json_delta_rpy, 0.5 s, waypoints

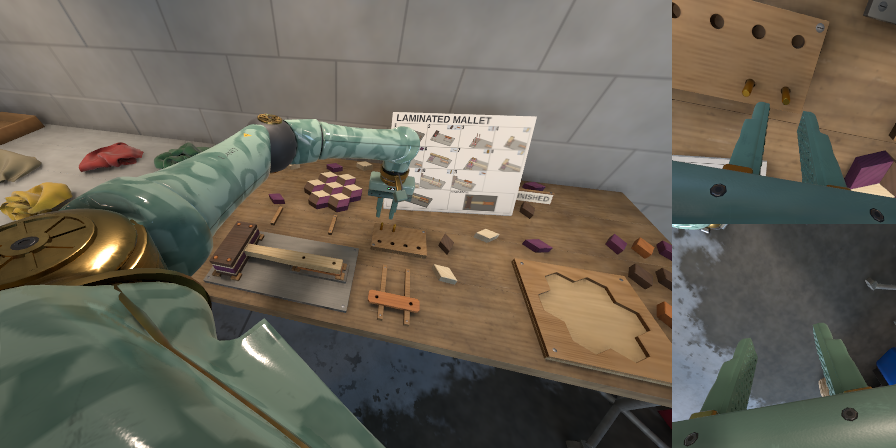R 372 -416 147, 0 0 -100, 100 0 0, 48. L 585 282 80, -1 1 -100, -49 87 1, 25. Base. Camera 120 53 554, 52 46 -72, 67 -75 0

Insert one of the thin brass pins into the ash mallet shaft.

{"right": {"position": {"x": -0.3, "y": 0.3, "z": 0.2}}, "left": {"position": {"x": -2.4, "y": 0.7, "z": -26.2}}, "base": {"forward": 0.1, "left": -0.1, "turn_left": 0.0}}
